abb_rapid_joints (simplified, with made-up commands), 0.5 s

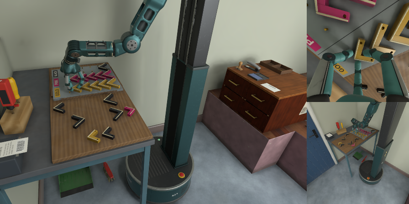R joints 8 22 70 -33 -69 -120, 530 -122 911, 0 0 -100, -47 88 0, 29, tips 0 -23 152, 21 12 152, -19 11 152. Torso joints 838. Base. Camera 559 945 1487, -37 -75 -55, -91 40 6
MoveAbsJ [8.2,21.6,70.4,-33.4,-69.3,-120.5], v10, fine, tool0;
g_MoveTo 29.3;
Set_thumb [0.0,-22.8,152.2];
Set_index [21.0,12.1,151.9];
Set_middle [-18.9,10.9,152.0];
Set_torso [838.3];
Set_base [0.0,0.0,0.0];

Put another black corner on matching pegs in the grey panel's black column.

MoveAbsJ [4.4,15.7,83.6,-33.5,-77.5,-121.7], v150, fine, tool0;
g_MoveTo 30.5;
Set_thumb [0.0,-23.3,152.2];
Set_index [20.9,11.8,152.4];
Set_middle [-19.2,11.5,152.0];
